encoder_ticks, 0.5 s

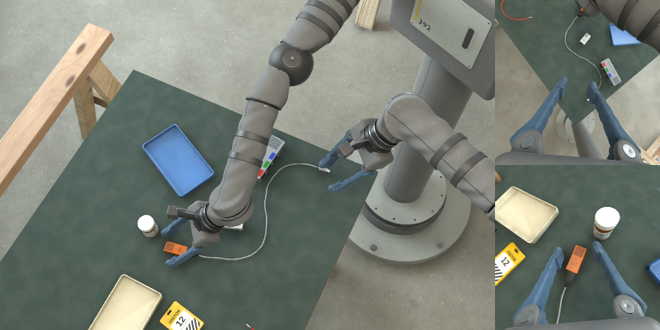R joints 77 -5 -109 24 -141 64 61, 832 -128 843, 60 -32 -73, -46 -89 0, 62. L joints 96 39 -93 131 -140 87 -129, 472 46 1021, 45 -27 -85, -38 -92 9, 42. Camera 886 388 2211, -22 -37 -90, -76 65 -8
2927,1987,811,2319,442,2774,2745,62,3144,2490,986,3543,457,3034,584,42

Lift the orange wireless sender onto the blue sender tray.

2926,1987,811,2318,442,2773,2746,17,3144,2491,986,3543,457,3033,584,42
